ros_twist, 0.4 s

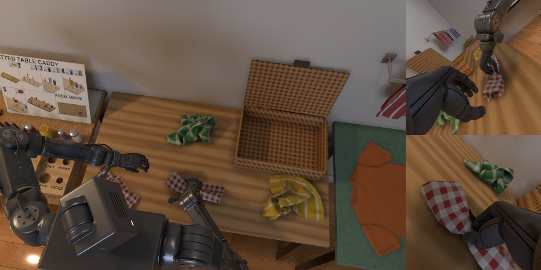R 379 -142 14, 0 0 -100, 100 5 0, 0, tips 16 32 104, 18 44 106, 3 40 104, -10 35 101, -23 40 92. L 396 64 132, 5 -30 -95, -16 94 -31, 27, tips 13 -20 104, 17 -59 105, 3 -59 105, -10 -59 102, -23 -61 92. Base. Camera -56 -247 1420, 45 6 -89, 14 -99 1

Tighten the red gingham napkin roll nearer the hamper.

right_twist: {linear: {x: 0.000, y: 0.000, z: 0.002}, angular: {x: 0.00, y: 0.00, z: 0.00}}
right_gripper: {position: 0.000}
right_thumb: {thumb_x: 0.000, thumb_y: 0.000, thumb_z: 0.000}
right_index: {index_x: 0.000, index_y: 0.000, index_z: 0.000}
right_middle: {middle_x: 0.000, middle_y: 0.000, middle_z: 0.000}
right_ring: {ring_x: 0.000, ring_y: 0.000, ring_z: 0.000}
right_little: {little_x: 0.000, little_y: 0.000, little_z: 0.000}
left_twist: {linear: {x: 0.000, y: 0.000, z: 0.000}, angular: {x: 0.00, y: 0.00, z: 0.00}}
left_gripper: {position: 0.027}
left_thumb: {thumb_x: 0.000, thumb_y: 0.000, thumb_z: 0.000}
left_index: {index_x: 0.000, index_y: 0.000, index_z: 0.000}
left_middle: {middle_x: 0.000, middle_y: 0.000, middle_z: 0.000}
left_ring: {ring_x: 0.000, ring_y: 0.000, ring_z: 0.000}
left_little: {little_x: 0.000, little_y: 0.000, little_z: 0.000}
cmd_vel: {linear: {x: 0.000, y: 0.000}, angular: {z: 0.000}}
